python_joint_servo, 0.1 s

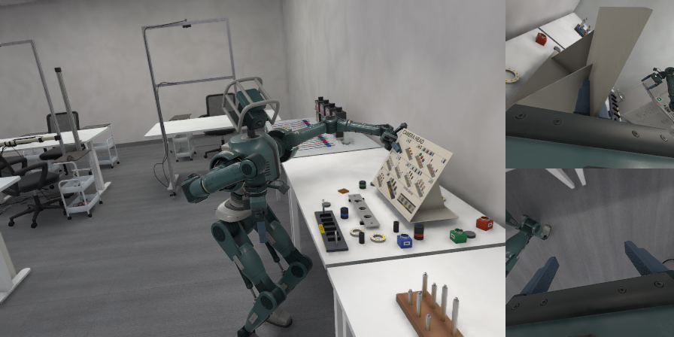R joints 116 71 -92 72 -88 113 -37, 436 -525 210, 1 1 -100, 63 -78 -1, 110. L joints 110 64 -121 66 5 59 -61, 601 355 218, 52 -83 -18, -68 -53 50, 3. Torso joints 321. Base. Camera 1053 -1314 747, -59 74 -32, 80 59 -11
right.servo_j([2.016, 1.232, -1.604, 1.254, -1.535, 1.979, -0.650])
right.gripper.move(0.110)
left.servo_j([1.928, 1.121, -2.103, 1.150, 0.089, 1.025, -1.071])
left.gripper.move(0.003)
torso.move(0.321)
base.move(0.000, 0.000, 0.000)

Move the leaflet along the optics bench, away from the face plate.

right.servo_j([2.016, 1.234, -1.604, 1.256, -1.535, 1.979, -0.651])
left.servo_j([1.969, 1.122, -2.073, 1.142, 0.081, 1.036, -1.013])
left.gripper.move(0.000)
